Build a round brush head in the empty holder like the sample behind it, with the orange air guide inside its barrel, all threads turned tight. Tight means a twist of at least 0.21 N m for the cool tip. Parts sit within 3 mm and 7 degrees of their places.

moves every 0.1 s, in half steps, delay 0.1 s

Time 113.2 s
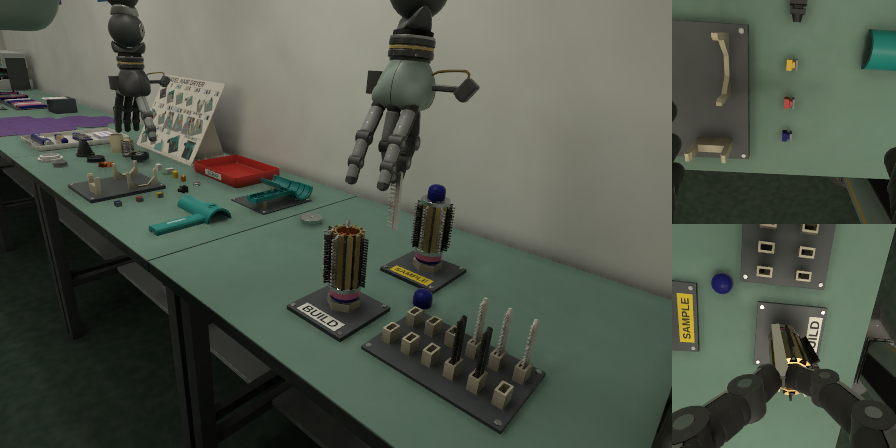C522 R520534405495600493433491426000t500490645i523585642m500507646r477583643e527435343 L381550530500600500571499430126t500576645i523426647m500426647r477426647e331423514

R417494559501578502500i500496502r500496502e502494560
R444506539501562502500e501494541
R473516516501544502500i500497501r500498501e501500518
R492512502500526500500
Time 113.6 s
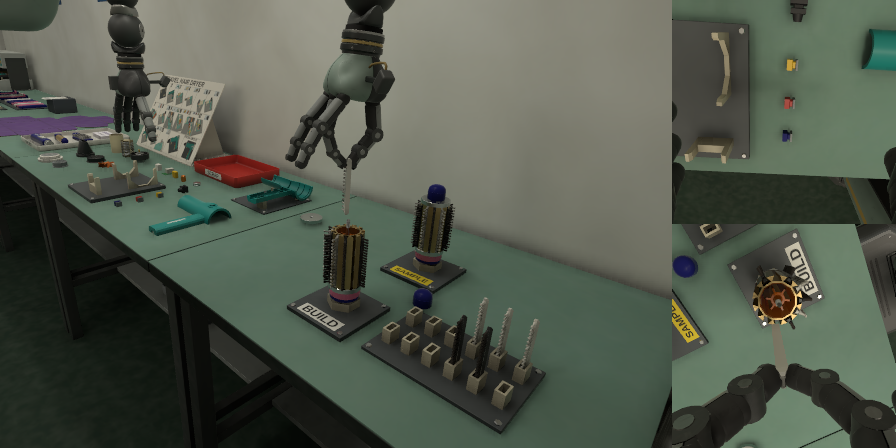C522 R508535415492600496407491464000t500490645i523581644m500507646r477579645e527434351 L381550530501600499571499430126t500576645i523426647m500426647r477426647e331423514

Ri500497501
hold
hold
R499508496502494501500
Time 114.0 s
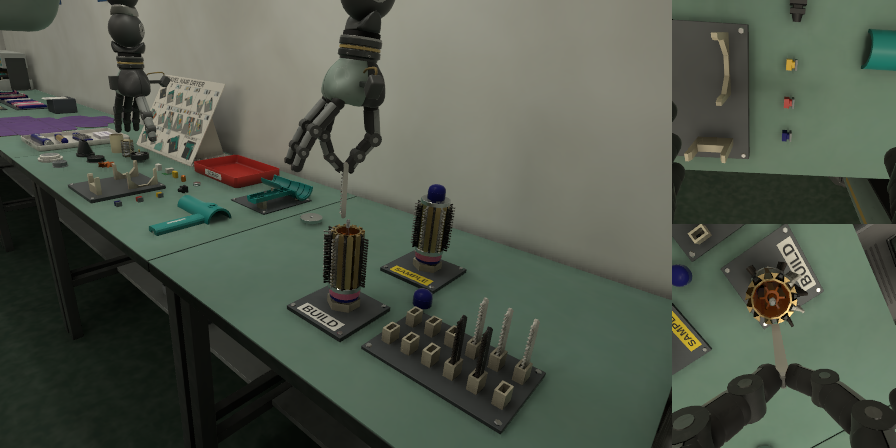C522 R508535414492600496406491468000t500490645i523578645m500507646r477578645e527434351 L381550530501600500571499430126t500576645i523426647m500426647r477426647e331423514

R498516494504492501500
R500520494502494501500
R501520496
R499528498
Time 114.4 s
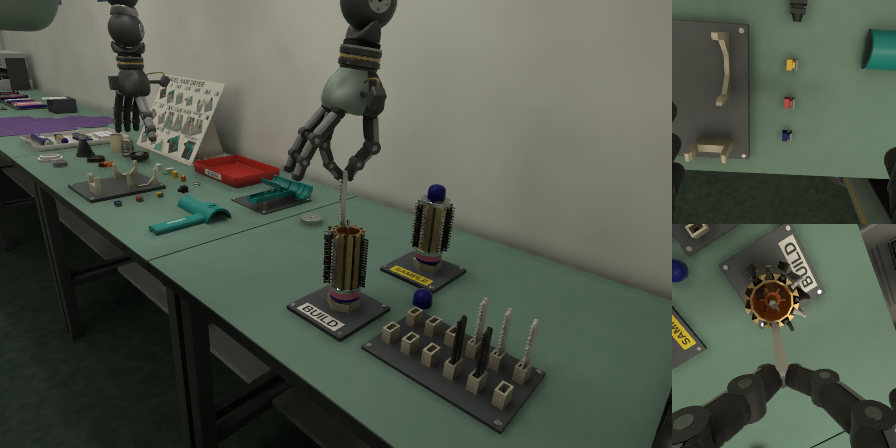C522 R508539414491600497407490464000t500490645i523578645m500507646r477578645e528437351 L381550529501600500571499430126t500576645i523426647m500426647r477426647e331423514

R499538498
R499550498
R499558498
R499552498
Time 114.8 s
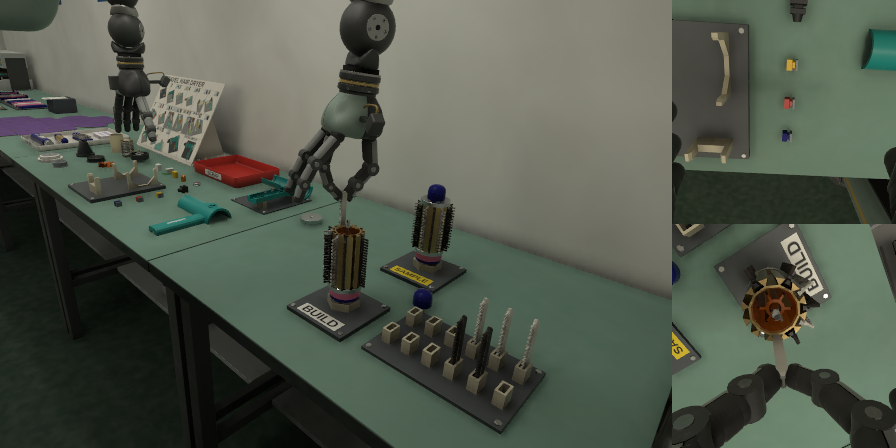C522 R508550414491600497407490464000t500490645i523578645m500507646r477578645e528442353 L381550530501600500571499430126t500576645i523426647m500426647r477426647e331423514

R499540498
R499522498
hold
R499498498
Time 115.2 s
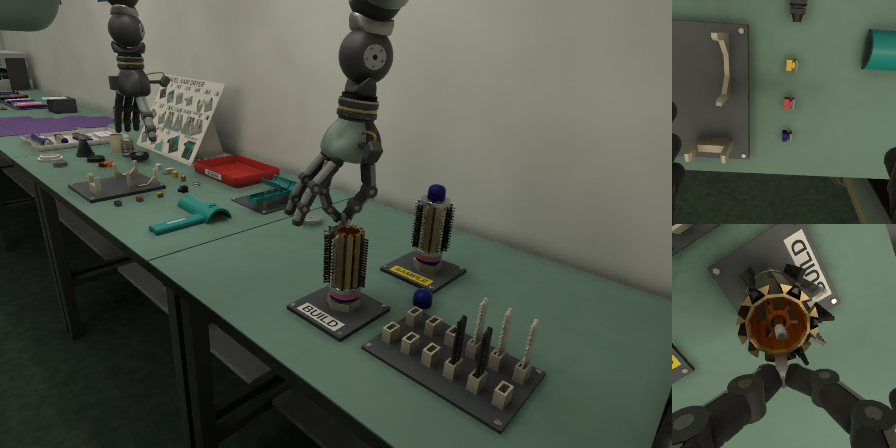C522 R508556414491600497407490464000t500490645i523578645m500507646r477578645e528445355 L381550530501600500571499430126t500576645i523426647m500426647r477426647e331423514

hold
Rt500504498m500493497
R499502498t500502499m500498499
R499504498t500499500m500501500
hold
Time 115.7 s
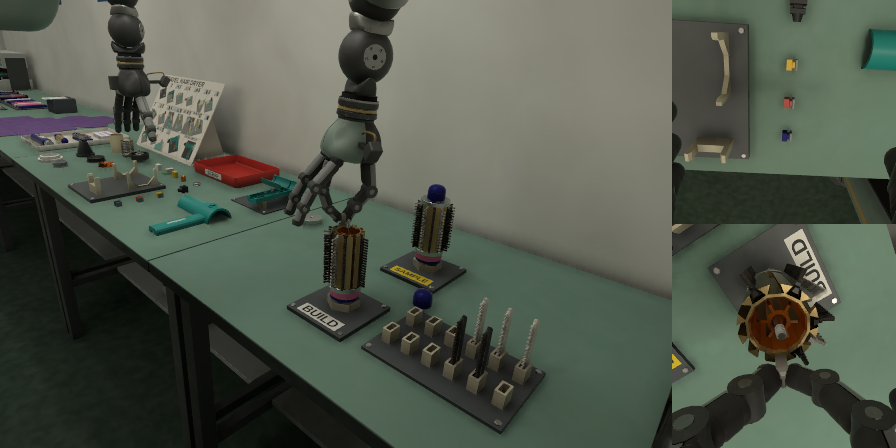C522 R508556414491600497407490464000t500490645i523578645m500507646r477578645e528446355 L381550530501600500571499430126t500576645i523426647m500426647r477426647e331423514

Rt500499500m500501500
Rt500499500
Rt500496500m500503500
Rt500494500i500508496m500506500r500508496
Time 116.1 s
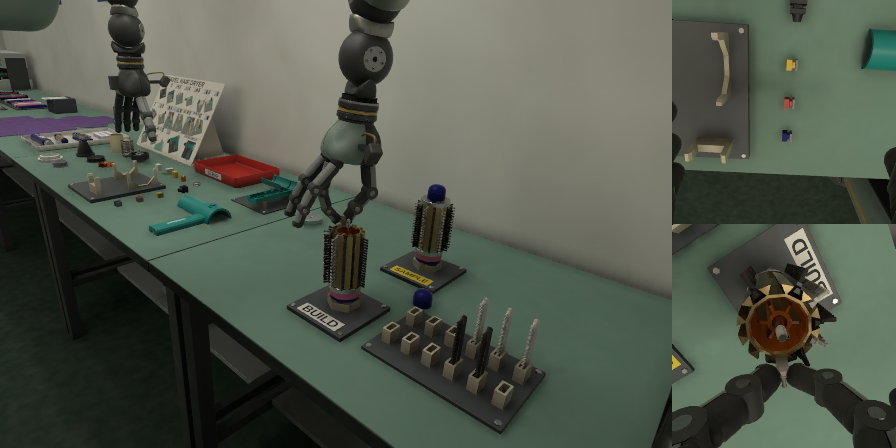C522 R508556414491600497407490464003t500488645i523578645m500509647r477578645e528446355 L381550530501600500571499430126t500576645i523426647m500426647r477426647e331423514

R499492498500502500500t500495500i500516491r500514492
R501472496500506500500t500497500i500517490r500516490e499482496
R511460487500512500500i500516490r500513491
R544466463500524500500i500511492r500510493
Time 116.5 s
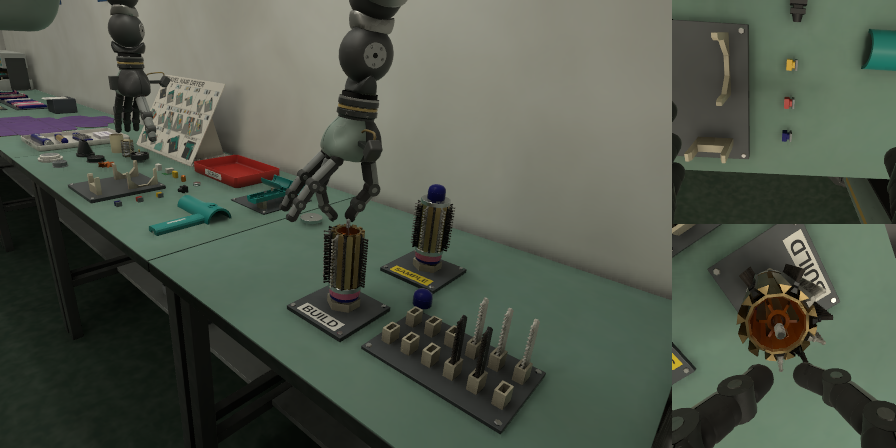C522 R508553414491600498406491467013t500484645i523593637m500514647r477591638e528443352 L381550530501600499571499430126t500576645i523426647m500426647r477426647e331422515

R574482438500536500500i500507494r500507495
R592496420500542500500i500504496
R601504416500546500500r500504497e485506419
R603504415499546498500r500504497e484504428
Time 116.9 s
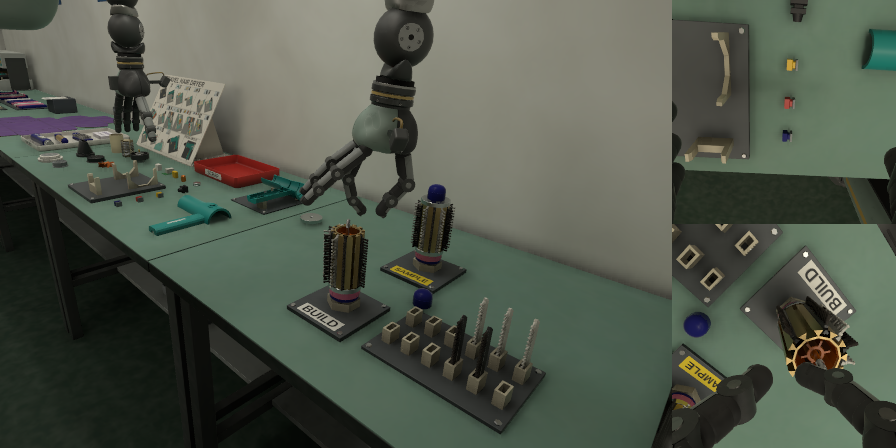C522 R524550401490600500401490493014t500483645i523601630m500515647r477599632e526443333 L381550530501600500571499430126t500576645i523426647m500426647r477426647e331423515

R601502416499546498500e483504438
R599504416499546498500
R598506419500546500500
R598508419498546501500e493522475
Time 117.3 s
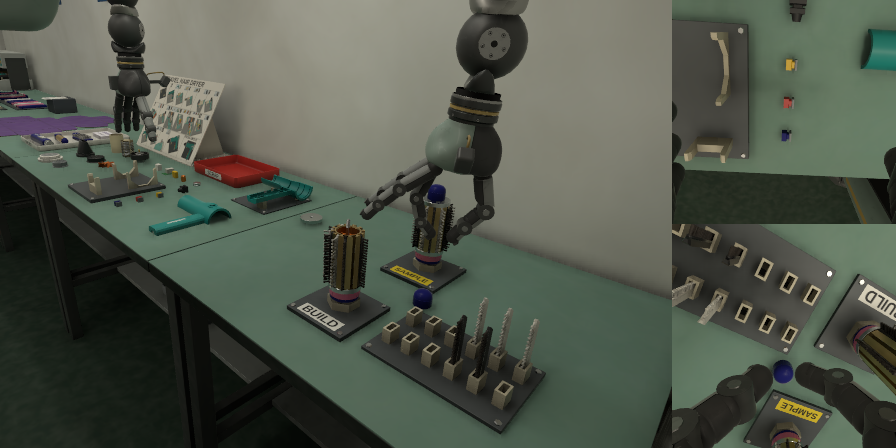C522 R547551383491600504404490528014t500483645i523602629m500515647r477603629e522445321 L381550529501600500571499430126t500576645i523426647m500426647r477426647e331423514

R592518422498546499500e497520490
R577540435498548499500
R559556450499546498500
R530556473499534498500
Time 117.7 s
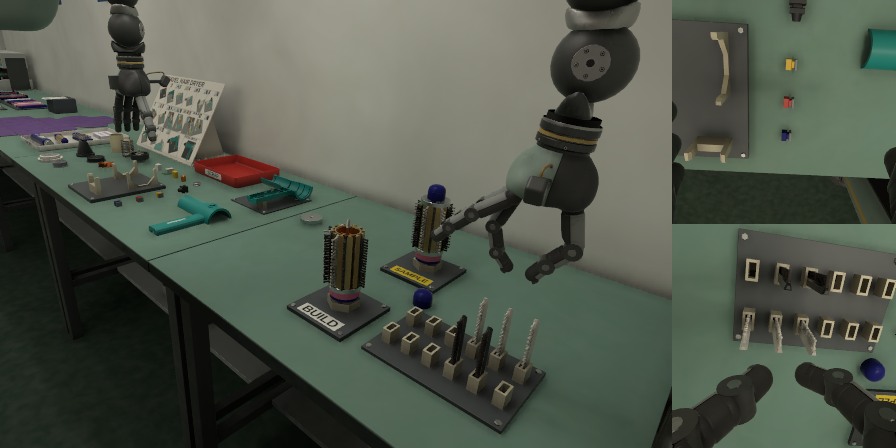C522 R565557367492600506420490559014t500483645i523602629m500515647r477603629e522450321 L381550529500600500571499430126t500576645i523426647m500426647r477426647e331423515

R510542491499522498500
R499520498
hold
hold
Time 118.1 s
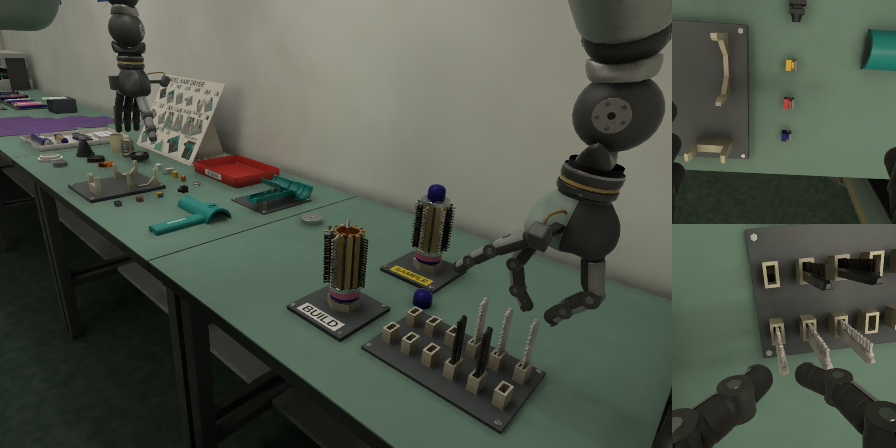C522 R568565365493600506429491570014t500483645i523602629m500515647r477603629e523452322 L381550529500600500571499430126t500576645i523426647m500426647r477426647e331423515

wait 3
R498498501
hold
R498498501
hold
hold
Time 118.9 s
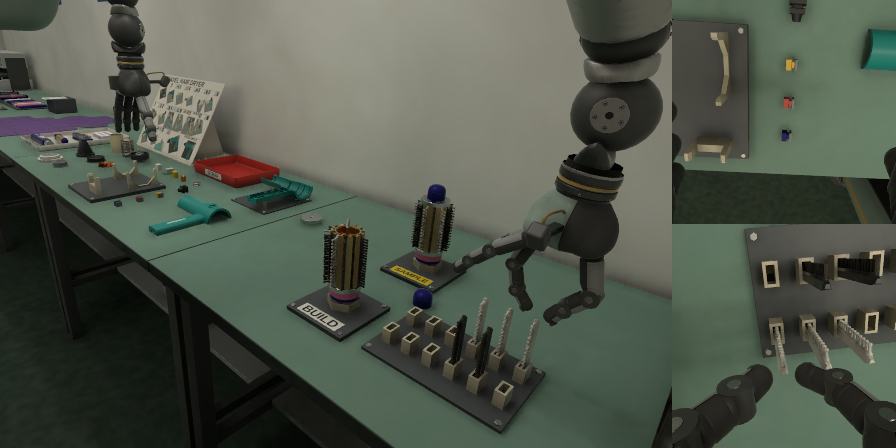C522 R568565365493600506429491569014t500483645i523602629m500515647r477603629e523452322 L381550529500600500571499430126t500576645i523426647m500426647r477426647e331423515

R498512501t500501500m500499500
R496524501t500504500m500496500
R498528501t500505500m500495500
R498524501t500505500m500495500
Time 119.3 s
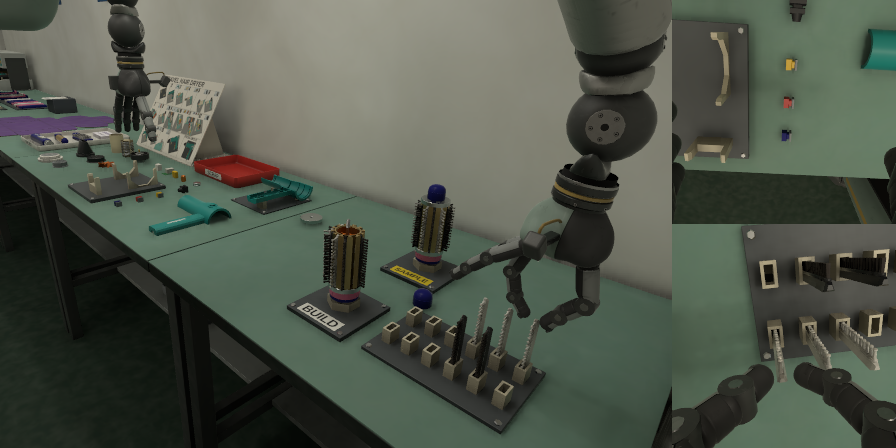C522 R568569366493600506429491569009t500486645i523602629m500512647r477603629e523454324 L381550529500600500571499430126t500576645i523426647m500426647r477426647e331423515

R498514501t500505500m500495500
Rt500505500m500495500
Rt500505500m500495500
Rt500501500m500498499
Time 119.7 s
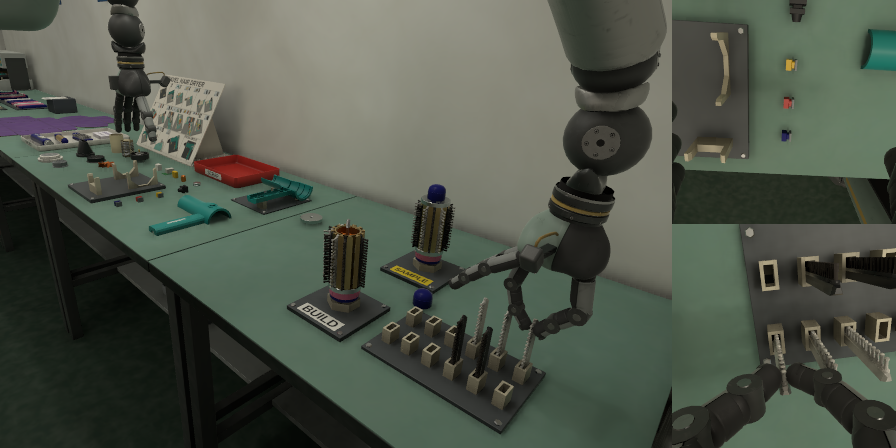C522 R568571366493600506429491569001t500490645i523602629m500509647r477603629e524455325 L381550529500600500571499430126t500576645i523426647m500426647r477426647e331423515

R498494501t500503498i500499502m500493496r500498502
R498476501t500506496i500496504m500489494r500494505
R500452500500496500500t500506497i500494505
R498430499500476500500t500507497i500494505m500490496r500494505
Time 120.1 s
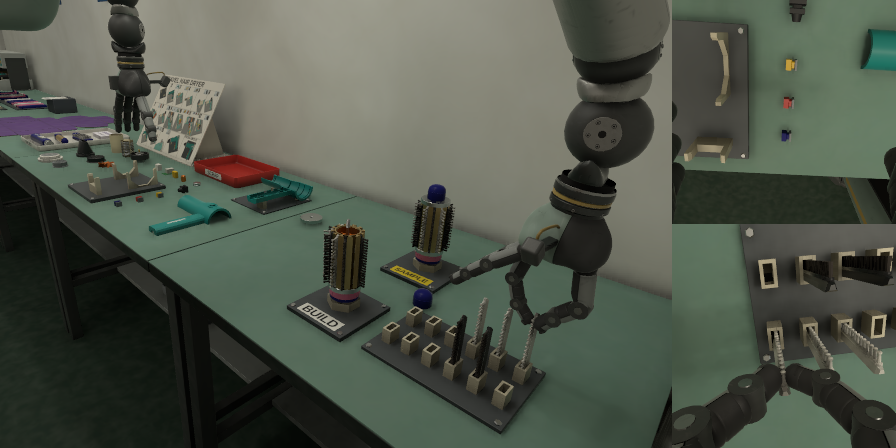C522 R568566366493600506428491568000t500490645i523599632m500507646r477598633e523453323 L381550529500600500571499430126t500576645i523426647m500426647r477426647e331423515

R496414501500452500500i500494505r500494505
R488404510501432502500i500494505r500494505
R478406517501420502500i500493505r500493505e499458504
R464418527500418500500i500493505
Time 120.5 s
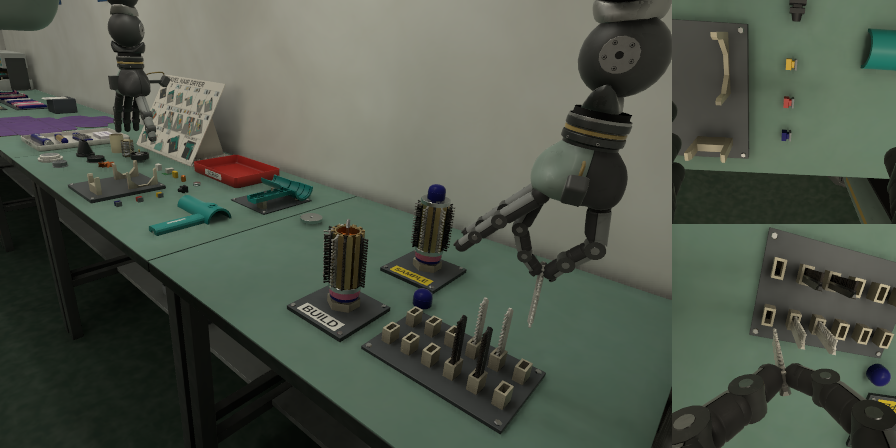C522 R566547368491600503405490529000t500491645i523593637m500507646r477592638e522445320 L381550529500600500571499430126t500576645i523426647m500426647r477426647e331423515

R453432538500416500500
R437452549501414502500i500495503r500497502
R424468557499416502500i500497501r500496502
R415482566498418501500e512478534
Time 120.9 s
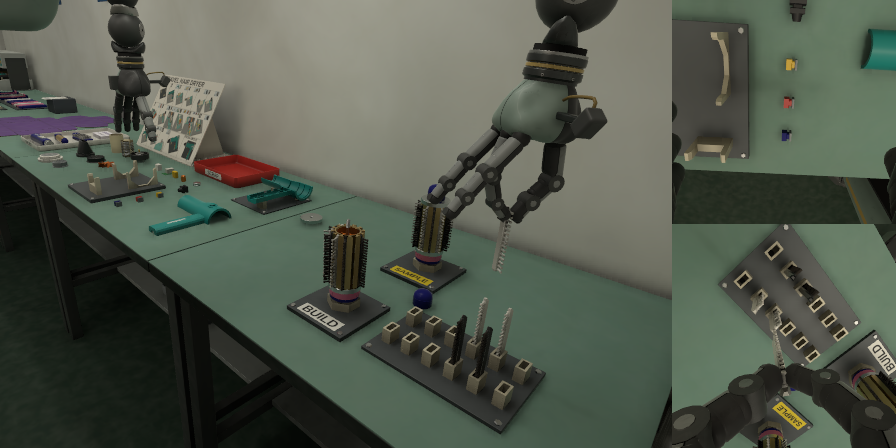C522 R551536379491600496409490460000t500491645i523586642m500507646r477586641e522441322 L381550529500600500571499430126t500576645i523426647m500426647r477426647e331423514

R407492576500416500500i500497501e514478550
R403498575501416502500i500495503r500497502e515478560
R400500574501418502500i500493503r500496502
R407496570502424501500
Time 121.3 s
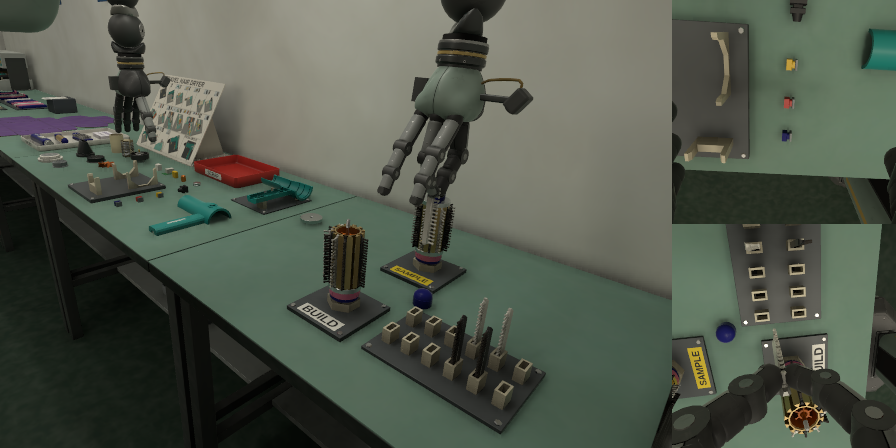C522 R533535394495600491443490418000t500491645i523582644m500507646r477584643e525436333 L381550530500600500571499430126t500576645i523426647m500426647r477426647e331423514

R416498563502430501500r500499500
R436500547501446502500i500498501r500498500
R455500531501464502500
R477498515501482502500r500496501
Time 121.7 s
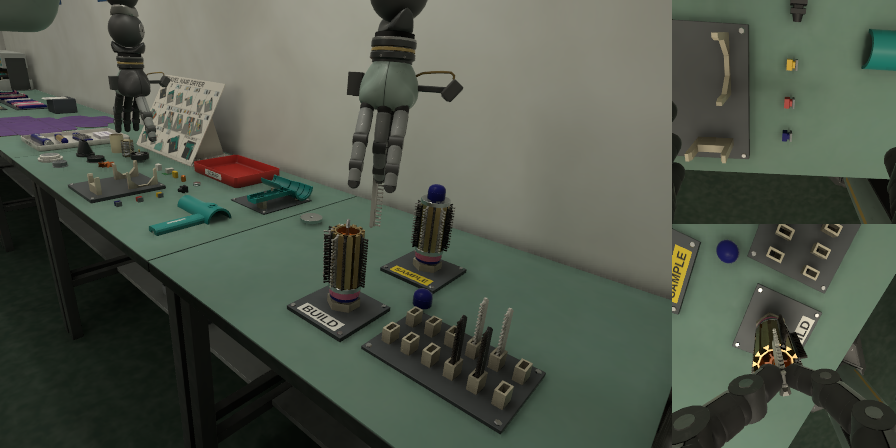C522 R519535405498599490482490402000t500491645i523578645m500507646r477580644e527434346 L381550530500600499571499430126t500576645i523426647m500426647r477426647e331423514

hold
hold
hold
hold
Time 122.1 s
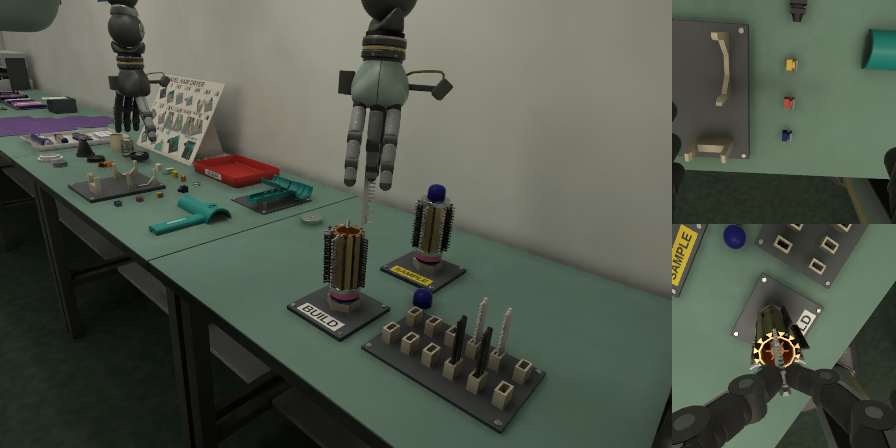C522 R518535406498599490484490402000t500491645i523577645m500507646r477577645e527434346 L381550529500600500571499430126t500576645i523426647m500426647r477426647e331423514

R499500498
hold
R501500498
hold
R499500496
hold
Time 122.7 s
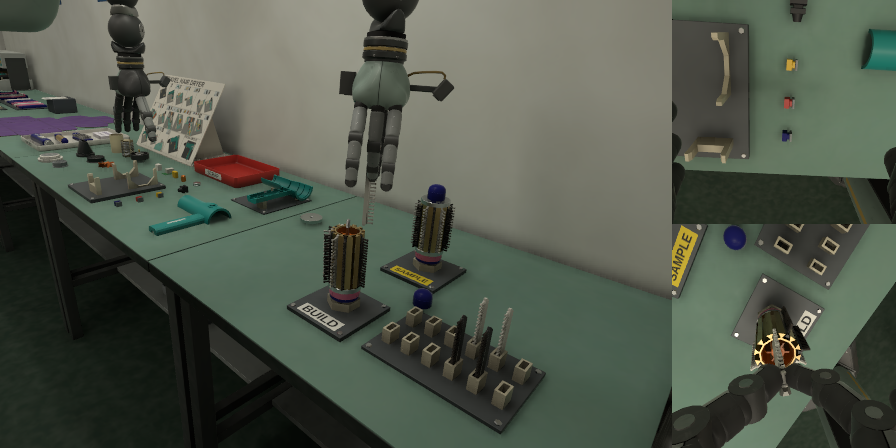C522 R518536406498599490484490402000t500491645i523577645m500507646r477577645e527434346 L381550530501600500571499430126t500576645i523426647m500426647r477426647e331423514

hold
R499506498499500498500
R499514498498502499500
R499520498
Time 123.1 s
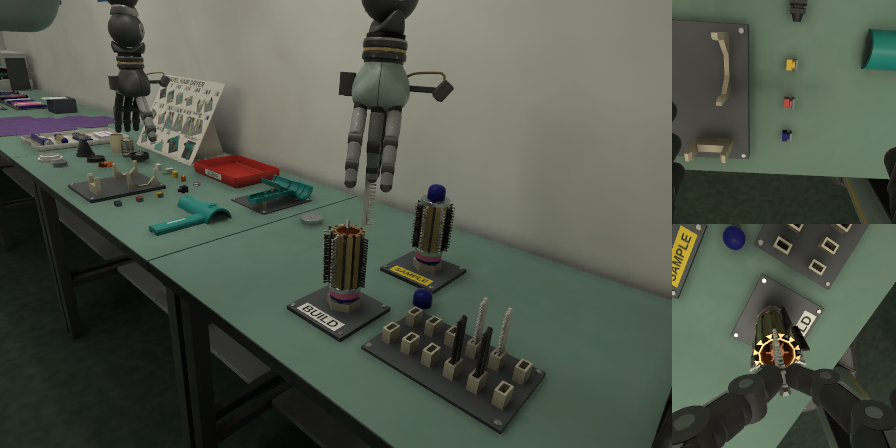C522 R518537405498599489483489402000t500491645i523577645m500507646r477577645e527435347 L381550530501600500571499430126t500576645i523426647m500426647r477426647e331423514

R499522498
R499528498
R498538499e502514520
R498550499
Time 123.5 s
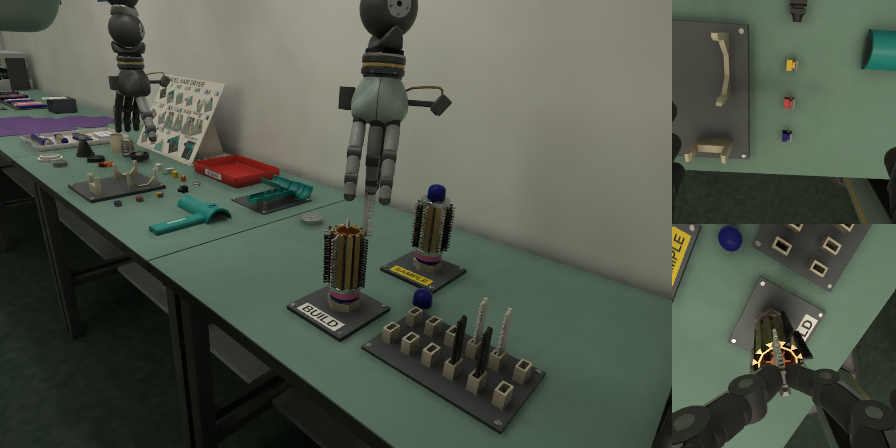C522 R518543405498599489483489402000t500491645i523577645m500507646r477577645e528437350 L381550530501600500571499430126t500576645i523426647m500426647r477426647e331423514

R499556498
R499552498
R499540498
R499520496
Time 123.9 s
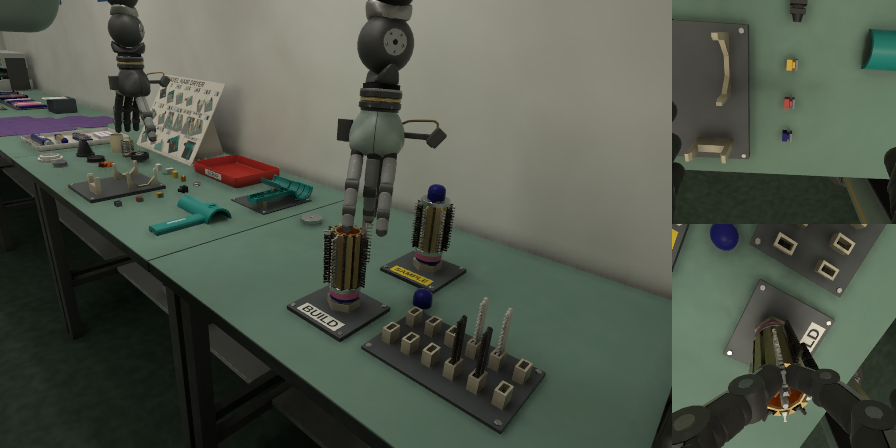C522 R518555406498599489483489402000t500491645i523577645m500507646r477577645e528443353 L381550530500600500571499430126t500576645i523426647m500426647r477426647e331423514

hold
hold
hold
hold
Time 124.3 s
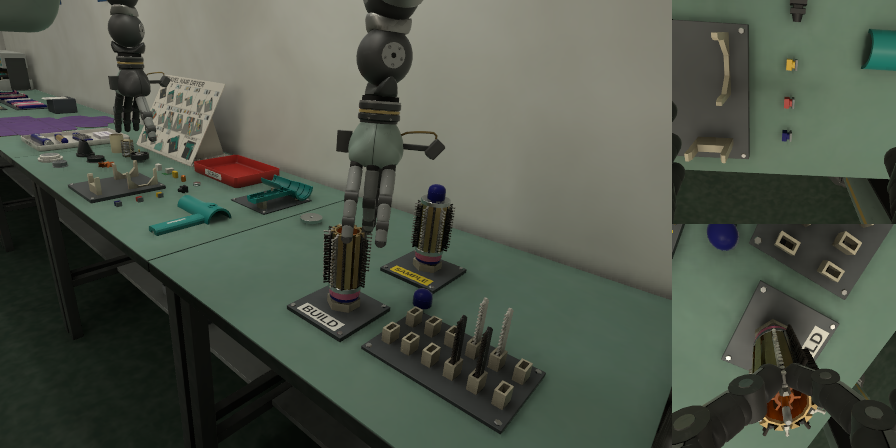C522 R518556405498599489483489402000t500491645i523577645m500507646r477577645e528443353 L381550530501600500571499430126t500576645i523426647m500426647r477426647e331423514

hold
hold
hold
R499500498t500503499m500495498
R498504499t500501500m500499500
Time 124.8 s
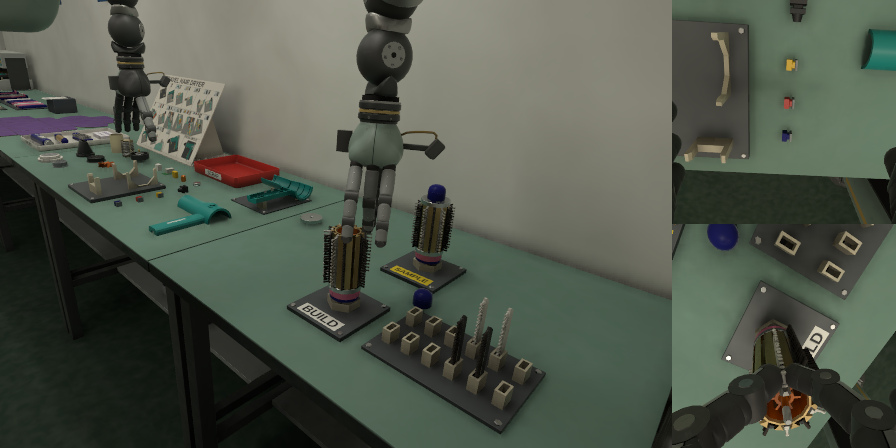C522 R518556406498599489483489402000t500491645i523577645m500507646r477577645e528443353 L381550530501600500571499430126t500576645i523426647m500426647r477426647e331423514

Rt500499500m500501500
hold
Rt500499499m500501499
Rt500498500i500502499m500501500r500502499
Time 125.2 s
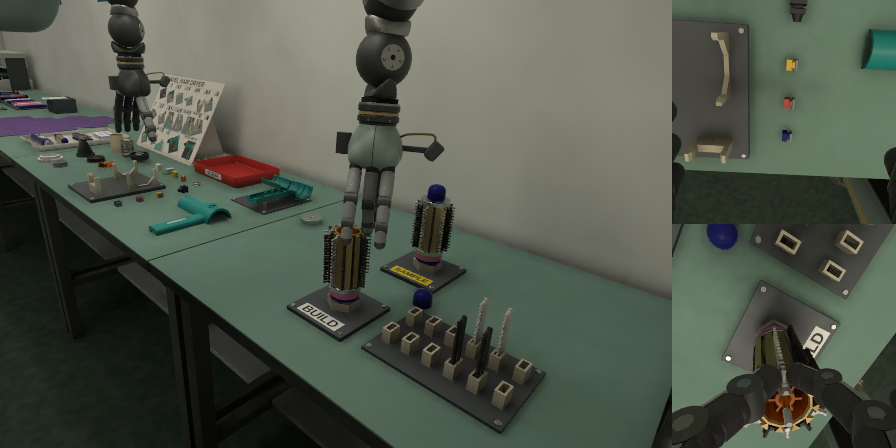C522 R518556406498599489483489402003t500489645i523577645m500509647r477577645e528444353 L381550530501600500571499430126t500576645i523426647m500426647r477426647e331423514

Rt500494500i500505498m500506500r500505498
R501490496500498500500t500494500i500514493m500506500r500514493
R501472496500496500500t500496500i500516491m500505500r500515492
R507466488500488500500i500513492r500517489
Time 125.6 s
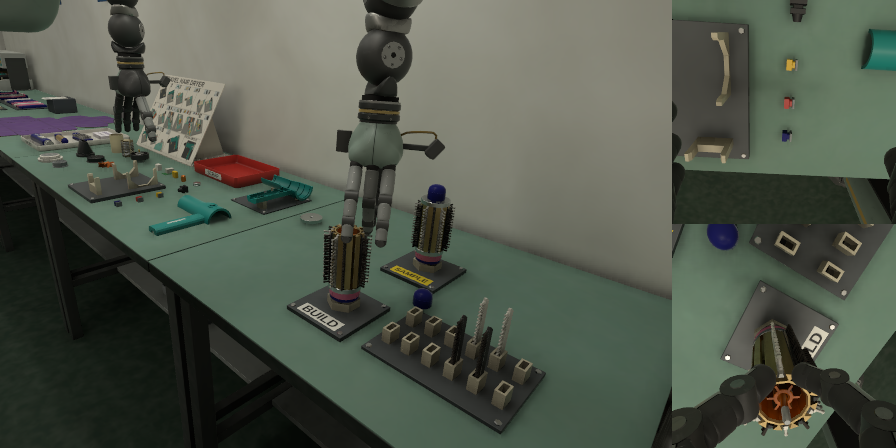C522 R518554405498599489484489402013t500484645i523588640m500514647r477588640e528442352 L381550530500600500571499430126t500576645i523426647m500426647r477426647e331423514

R525480464500470500500i500511492r500513491
R541502439502452499500i500510492r500509493
R556522418502440501500r500505496e493526415
R565534405502436501500e486540406
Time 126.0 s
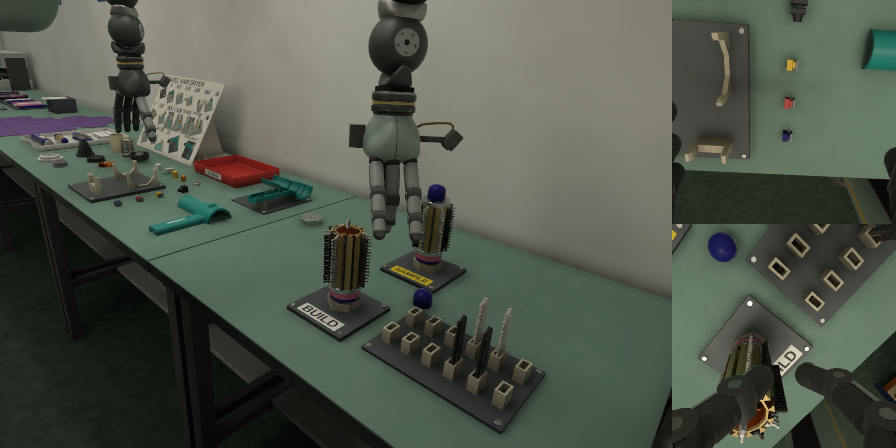C522 R526553394502599490516490402014t500484645i523600631m500515647r477600631e527443339 L381550530501600499571499430126t500576645i523426647m500426647r477426647e331423514

R566540401502436499500r500503497e480540406 Le502500501
R561538408502438499500i500501499e477530417 Le505502503
R555532416500444500500i500501499e474526430
R547526431500452500500e479518448
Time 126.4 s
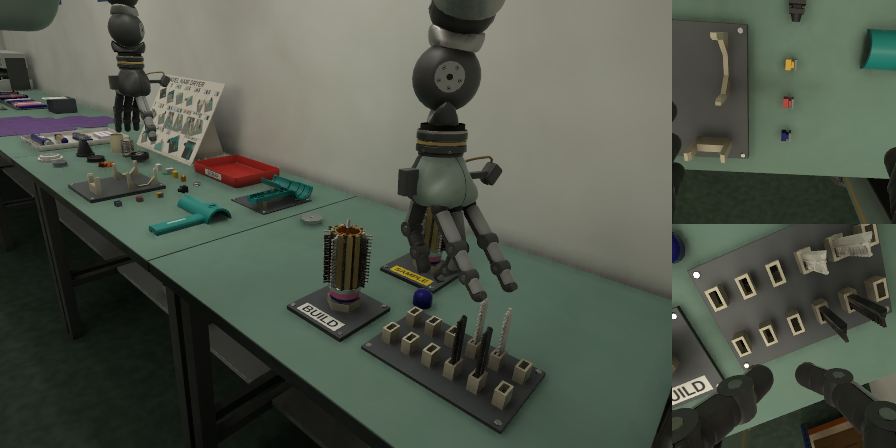C522 R540562374505600492557490418014t500484645i523602630m500515647r477600631e522450320 L381550529501600500571499430126t500576645i523426647m500426647r477426647e331423514

R533518449502464499500e484510465
R520510469502478499500e490504480
R508504485499490498500e496504493
hold
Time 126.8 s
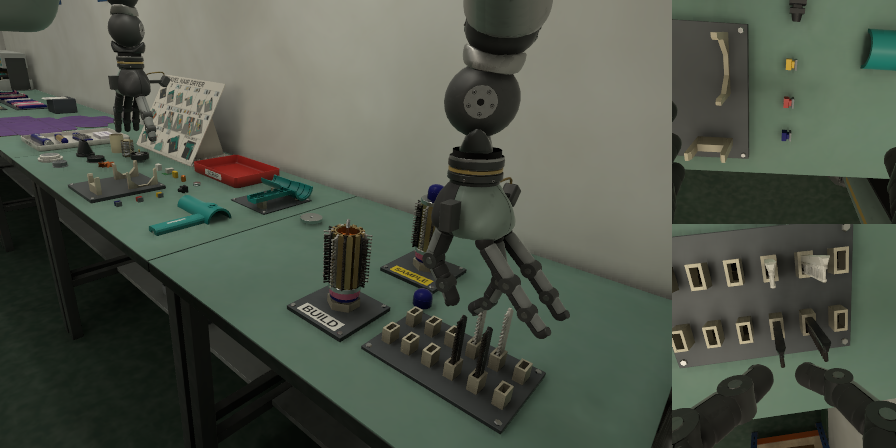C522 R546565367507600493571491430014t500484645i523603629m500515647r477600631e519451314 L381550529500600500571499430126t500576645i523426647m500426647r477426647e331423515

hold
R498498501
hold
R498500499t500501500m500499500r500503498
R498510499t500504500m500495500
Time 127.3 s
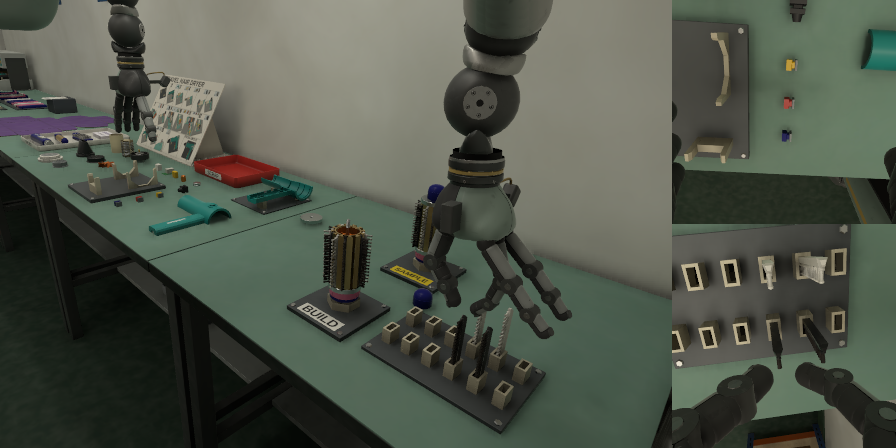C522 R546565367507600493571490430014t500484645i523603629m500515647r477600631e519452314 L381550529500600500571499430126t500576645i523426647m500426647r477426647e331423515

R498522499t500505500
R498528499502498501500m500495500
R498528499t500505500m500495500
R497518497t500505500m500495500
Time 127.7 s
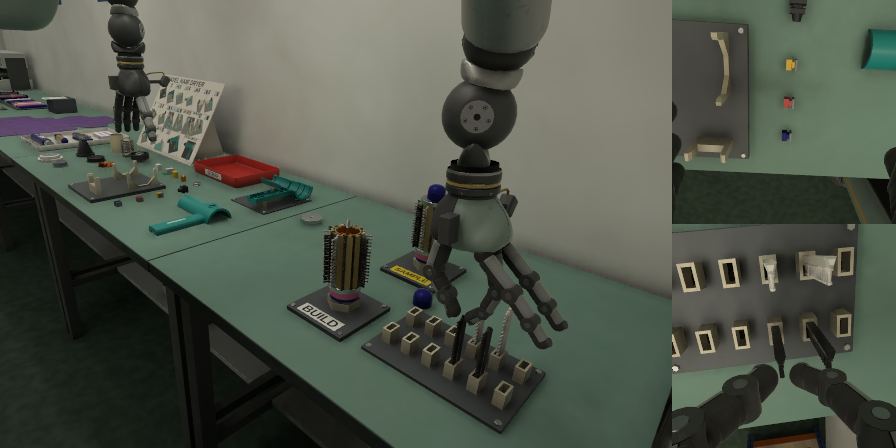C522 R546570367506600494572491431005t500488645i523603629m500510647r477602629e520453316 L381550530500600500571499430126t500576645i523426647m500426647r477426647e331423515

Rt500505500m500495500
Rt500501500m500497499
Rt500503498i500497502m500492496r500497502
R498496499t500505497i500494505m500489494r500494505
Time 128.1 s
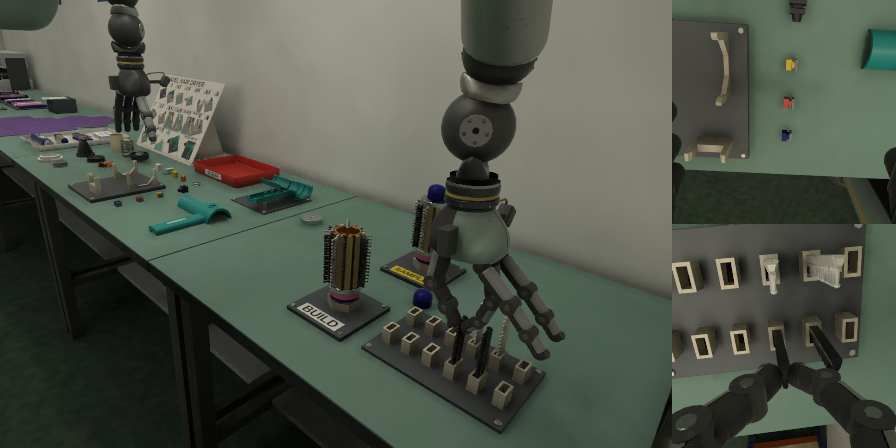C522 R545571367506600494572491431001t500490645i523602629m500508648r477603629e520454316 L381550529500600500571499430126t500576645i523426647m500426647r477426647e331423515

R498480501i500494505r500494505
R500458500500502500500t500507497i500494505m500490496r500494505
R500436500500522500500i500494505r500494505
R498422499498548501500i500493505r500493505
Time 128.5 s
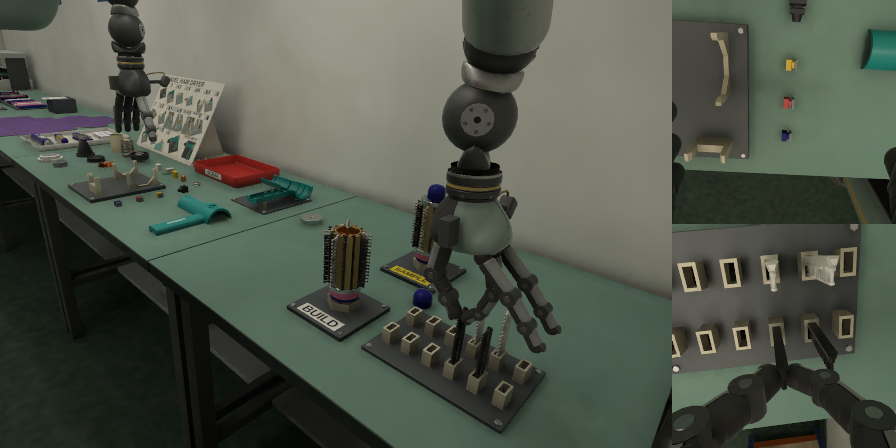C522 R545566367506600494570491429000t500490645i523596635m500507646r477596635e519452313 L381550529500600500571499430126t500576645i523426647m500426647r477426647e331423515

R495416505498568499500i500493504r500493504
R493416512498578499500i500493504r500493504
R485424521498582501500i500493504r500493504
R479434529500586500500i500493504r500493504e510480520 Le504500501
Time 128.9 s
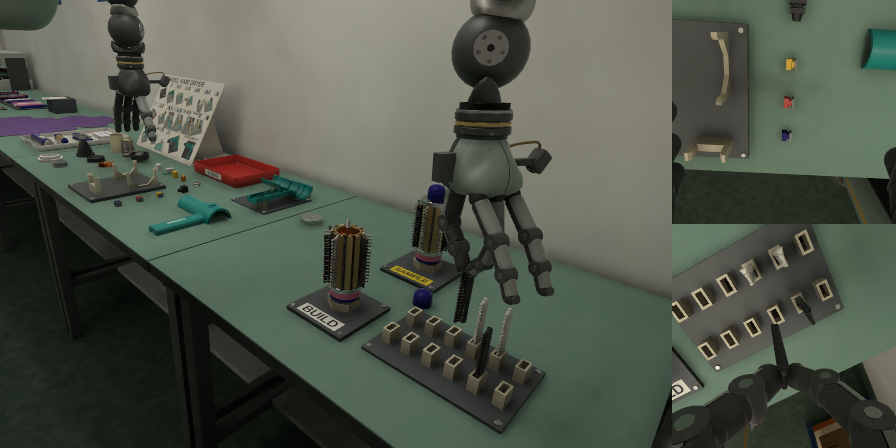C522 R544548368503600491526491404000t500491645i523588640m500507647r477588640e519448312 L381550529500600500571499430126t500576645i523426647m500426647r477426647e331423515

R473446537500584500500i500493504r500493504e512478528
R465456547498584501500i500493503r500493504e517470539
R458470558498584501500e520464550
R454480565498584501500e520474550
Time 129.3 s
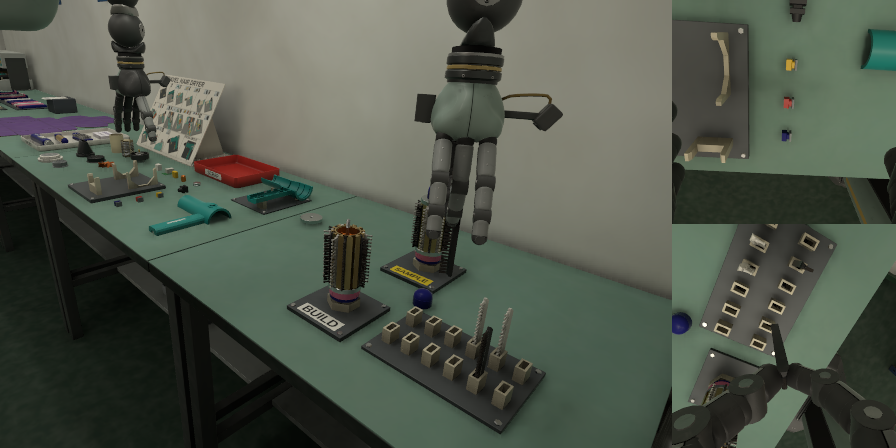C522 R537537379497600491457491410000t500491645i523579644m500507647r477579645e522442319 L381550529500600500571499430126t500576645i523426647m500426647r477426647e331423514

R448490573501586502500e518478557
R443496578501586502500e518482557
R441498579500584500500e516488558
R439500579500586500500
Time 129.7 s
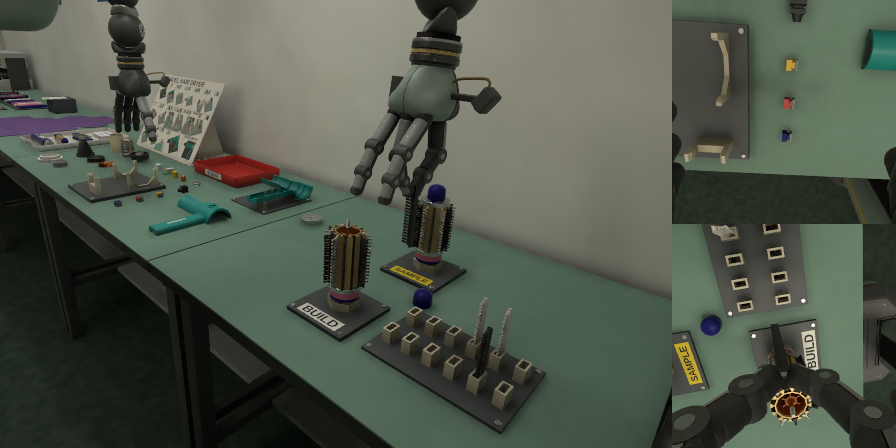C522 R527535394492600495417490446000t500491645i523578645m500507647r477578645e525438331 L381550530500600500571499430126t500576645i523426647m500426647r477426647e331423514

R443498576500582500500
R446498573500578500500
R456498558500564500500
R470498540501546502500
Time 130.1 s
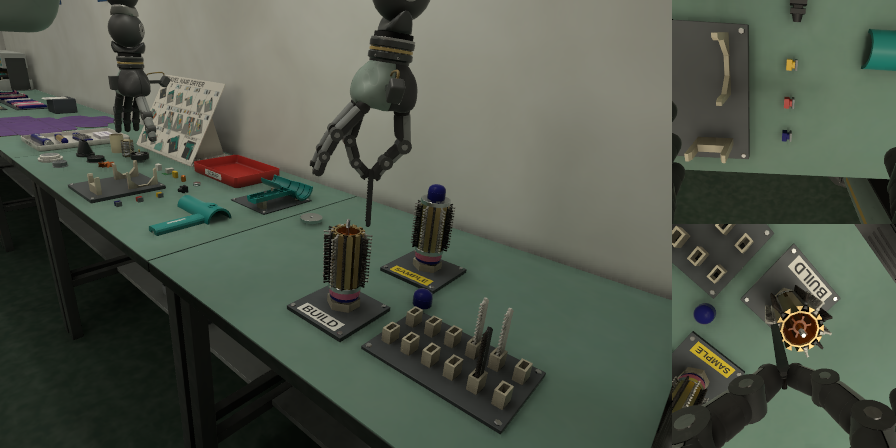C522 R514535412491600500401491505000t500491645i523578645m500507647r477578645e527439343 L381550530501600500571499430126t500576645i523426647m500426647r477426647e331423514

R483498521502526501500
hold
R499500496500502500500
hold
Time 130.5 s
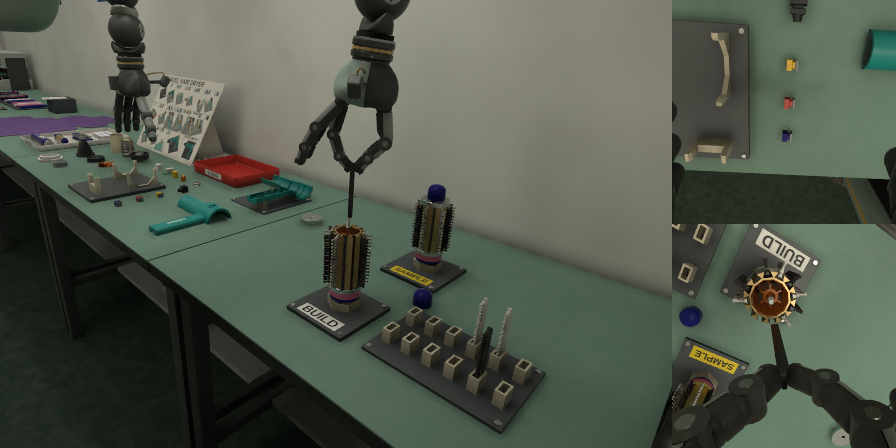C522 R511535415490600502402490517000t500491645i523578645m500507647r477578645e528440345 L381550529501600500571499430126t500576645i523426647m500426647r477426647e331423514

hold
R501506498502500501500
R503512497
R503518497
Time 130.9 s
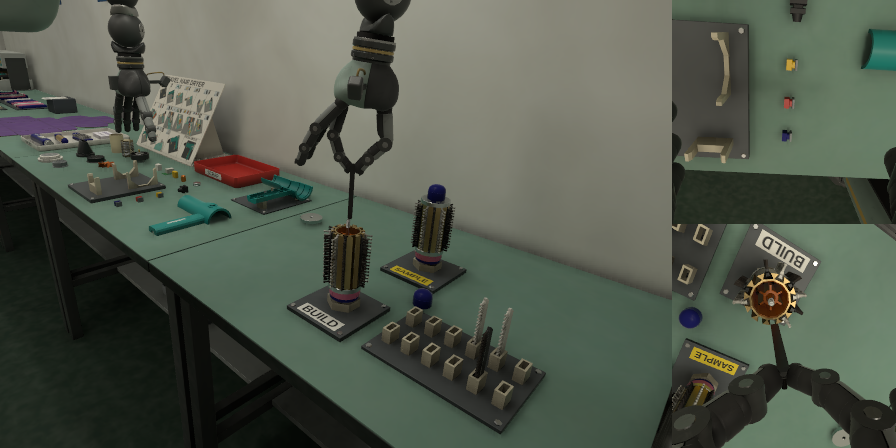C522 R512537415490599502402489517000t500491645i523578645m500507647r477578645e528441344 L381550530501600499571499430126t500576645i523426647m500426647r477426647e331423514

R501522498
R499530498e503506510
R499538498
R497550497
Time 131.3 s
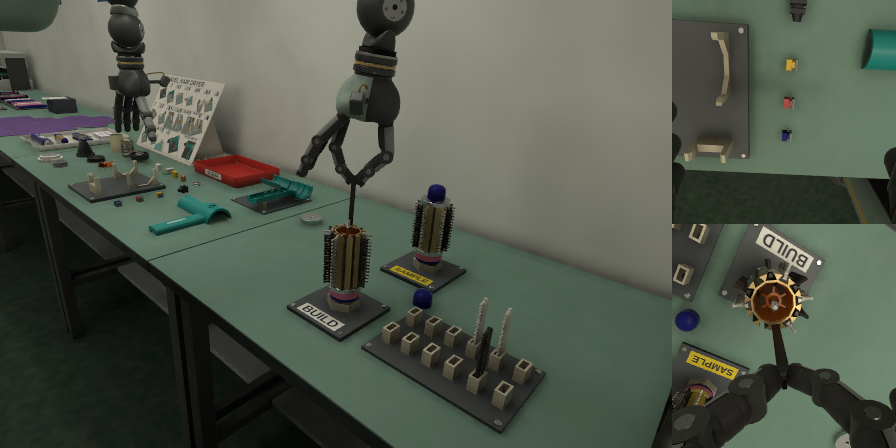C522 R512542415489599502402489517000t500491645i523578645m500507647r477578645e528443346 L381550530501600500571499430126t500576645i523426647m500426647r477426647e331423515

R497556497
R499550498
R499540498
R499520498
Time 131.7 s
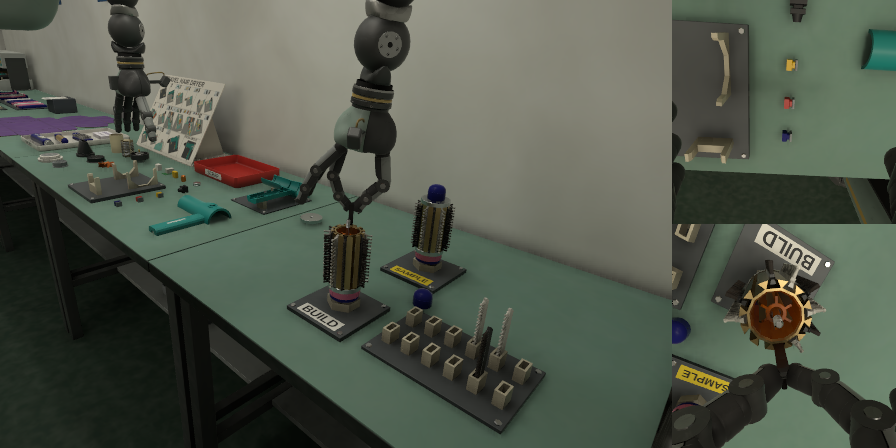C522 R512554415489599502402489517000t500491645i523578645m500507647r477578645e528448348 L381550530501600500571499430126t500576645i523426647m500426647r477426647e331423515

R499506498
hold
hold
R499500498t500505498m500492497
